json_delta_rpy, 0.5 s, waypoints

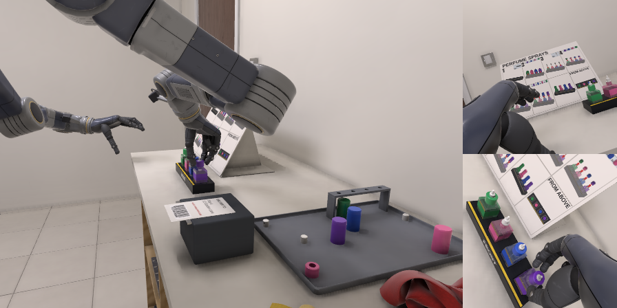R 475 -162 924, -5 3 -100, 96 -26 -6, 28, tips 15 25 124, 24 68 125, 6 69 125, -10 40 66, -21 39 59. L 604 199 929, 16 -73 -66, -57 48 -66, 96, tips 15 12 123, 21 -106 124, 4 -106 125, -13 -107 122, -28 -104 102. Base. Camera -263 -584 1149, 89 39 -24, 41 -91 1

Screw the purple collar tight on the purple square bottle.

{"right": {"position": {"x": -2.3, "y": -1.5, "z": -0.8}, "rotation": {"roll": -0.7, "pitch": -2.4, "yaw": 53.0}, "thumb": {"thumb_x": 0.2, "thumb_y": 0.1, "thumb_z": 0.0}, "index": {"index_x": 0.1, "index_y": 0.3, "index_z": 0.0}, "middle": {"middle_x": 0.0, "middle_y": 0.1, "middle_z": 0.0}, "ring": {"ring_x": 0.0, "ring_y": 0.0, "ring_z": 0.1}, "little": {"little_x": -0.4, "little_y": 0.3, "little_z": -0.3}}, "left": {"position": {"x": 0.1, "y": -0.1, "z": -0.1}, "rotation": {"roll": 0.1, "pitch": 0.0, "yaw": 0.0}}, "base": {"forward": -0.1, "left": 0.1, "turn_left": 0.0}}
